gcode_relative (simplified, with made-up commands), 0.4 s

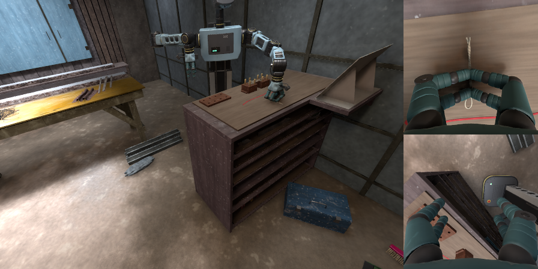R 398 -216 1028, 0 0 -100, -100 0 0, 89, tips 18 -53 131, 19 53 131, -19 53 131, -19 -53 131. L 623 295 884, 0 0 -100, 50 -87 0, 0, tips 19 3 110, 19 -6 110, -19 -5 110, -19 5 110. Base. Camera 1682 -66 1403, -82 -8 -57, -4 100 -8

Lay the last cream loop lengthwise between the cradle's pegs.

T1 G91 G1 X0.4 Y0.2 Z-0.1 A0.0 B0.0 C0.0 S89.5
T2 G91 G1 X-2.0 Y-0.1 Z25.8 A0.0 B0.1 C0.5 S0.5
